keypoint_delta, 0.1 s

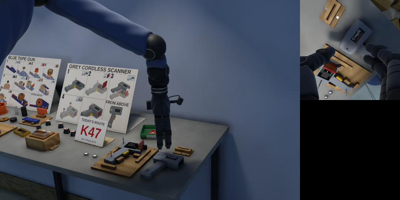R 14 601 1213, 1 100 -2, 8 -2 -100, 67, tips 0 -46 176, 15 44 178, -15 44 178. Camera 1520, -2 34 94, 100 5 0

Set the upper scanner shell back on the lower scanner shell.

R532509476535498504462501504t500500500i500501500m500500500
